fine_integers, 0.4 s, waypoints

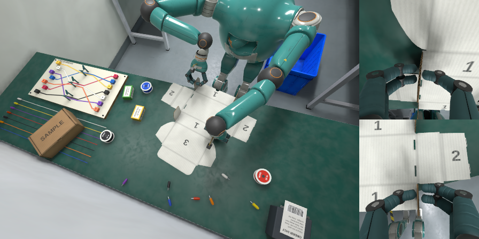R 453 -122 46, 43 0 -90, 1 -100 1, 9, tips 0 -14 129, 12 12 130, -12 11 131. L 652 113 30, -21 2 -98, 0 -100 -1, 8, tips 0 14 129, 12 -12 130, -12 -11 131. Base. Camera 913 165 824, -28 -30 -91, -52 85 -12
45257,-12242,4639,30587,123,6896,871,0,-1424,12943,1152,1211,13023,-1151,1103,13073,65244,11339,2962,-31093,52,3279,839,0,1403,12932,1151,-1193,13046,-1152,-1100,13065,0,0,0

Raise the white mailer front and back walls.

45220,-12095,4504,30625,119,6751,0,0,-825,12954,1151,425,13029,-1152,477,13076,65226,11129,2882,-31088,81,3132,0,0,816,12947,1151,-420,13051,-1152,-471,13068,15,14,0
